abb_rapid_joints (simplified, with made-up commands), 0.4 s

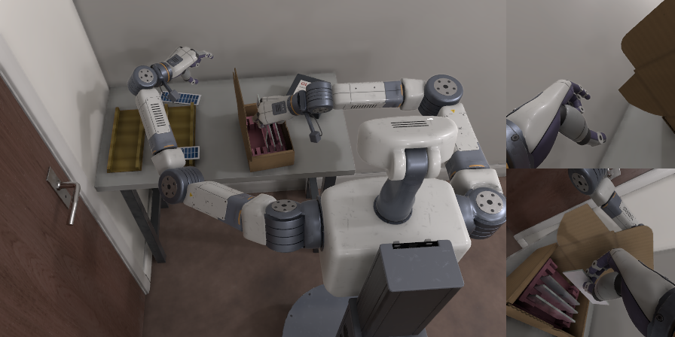R joints 93 2 -88 93 70 -42 -8, 486 246 940, 46 23 -86, -18 97 17, 0, tips 15 40 124, 23 53 125, 7 53 125, -10 43 56, -22 42 51. L joints 58 51 -16 58 109 -74 -61, 673 427 995, 44 -45 -78, -51 59 -62, 52, tips 15 -1 124, 15 -92 126, 6 -43 74, -10 -40 66, -22 -39 59. Torso joints 567. Base. Camera -432 289 2049, 56 0 -83, -5 -100 -4
T_ROB_R: MoveAbsJ [92.6,2.4,-87.7,92.6,69.6,-41.9,-8.1], v10, fine, tool0;
T_ROB_R: g_MoveTo 0.0;
T_ROB_R: Set_thumb [15.3,39.7,123.8];
T_ROB_R: Set_index [23.5,52.8,125.4];
T_ROB_R: Set_middle [6.6,52.8,125.1];
T_ROB_R: Set_ring [-10.1,42.9,55.9];
T_ROB_R: Set_little [-22.1,42.2,50.7];
T_ROB_L: MoveAbsJ [57.5,50.7,-15.7,57.7,109.2,-74.0,-61.1], v10, fine, tool0;
T_ROB_L: g_MoveTo 51.6;
T_ROB_L: Set_thumb [14.9,-1.3,124.3];
T_ROB_L: Set_index [14.7,-92.3,125.5];
T_ROB_L: Set_middle [6.3,-43.4,74.3];
T_ROB_L: Set_ring [-9.9,-40.1,66.1];
T_ROB_L: Set_little [-21.7,-39.3,59.3];
Set_torso [567.1];
Set_base [0.0,0.0,0.0];

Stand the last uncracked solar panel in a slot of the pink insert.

T_ROB_R: MoveAbsJ [92.8,1.4,-88.1,90.9,71.6,-42.3,-11.1], v20, fine, tool0;
T_ROB_R: Set_thumb [17.3,60.6,114.8];
T_ROB_R: Set_index [21.2,41.8,120.4];
T_ROB_R: Set_middle [5.4,42.4,119.7];
T_ROB_R: Set_ring [-10.2,43.1,55.8];
T_ROB_R: Set_little [-21.7,42.2,50.6];
T_ROB_L: MoveAbsJ [54.0,47.1,-14.9,49.9,102.7,-60.0,-65.9], v300, fine, tool0;
T_ROB_L: Set_thumb [15.5,-1.6,124.4];
T_ROB_L: Set_index [14.8,-92.2,125.6];
T_ROB_L: Set_middle [6.3,-43.5,73.8];
T_ROB_L: Set_ring [-9.9,-40.2,65.3];
T_ROB_L: Set_little [-21.3,-39.2,58.7];
Set_base [-0.1,0.0,0.0];
